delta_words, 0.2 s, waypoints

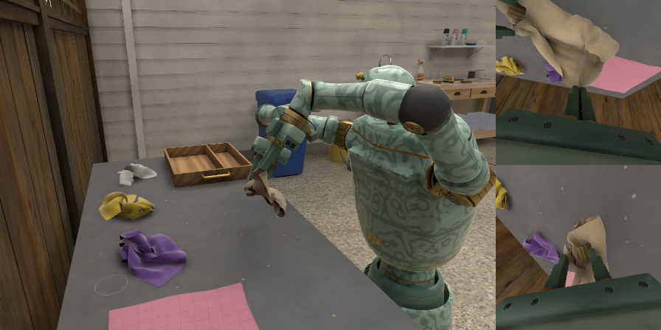R 30 400 1003, -42 87 -26, 88 46 11, 38. L 41 299 849, -55 81 -19, 32 -1 -95, 2. Base. Camera 563, 0 33 94, 100 0 0

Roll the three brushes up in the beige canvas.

R left 1 down 4 near 1 tipaway 0 close 1 L right 0 open 1 B500500500
